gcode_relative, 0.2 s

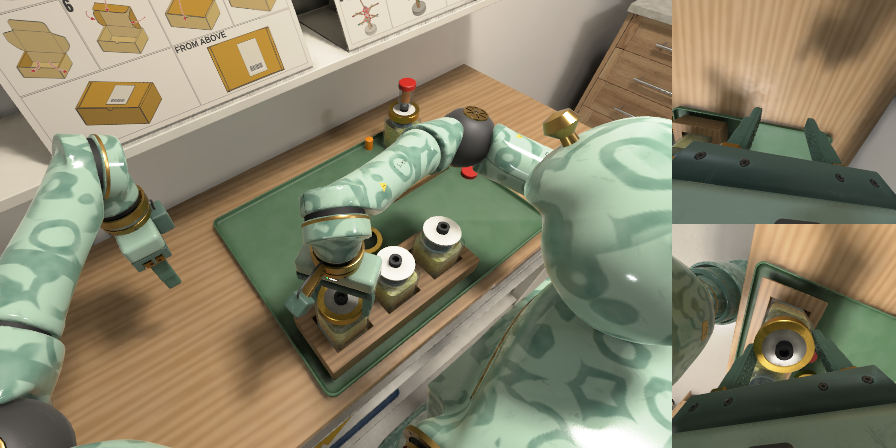R 347 119 137, -1 0 -100, 83 55 -1, 75. L 551 319 180, 0 1 -100, 100 -1 0, 60. Base. Camera 135 260 662, 51 -34 -79, -59 -80 -4

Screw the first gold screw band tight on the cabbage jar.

T1 G91 G1 X0.7 Y-0.8 Z-0.2 A-0.2 B0.1 C-0.6 S89.4
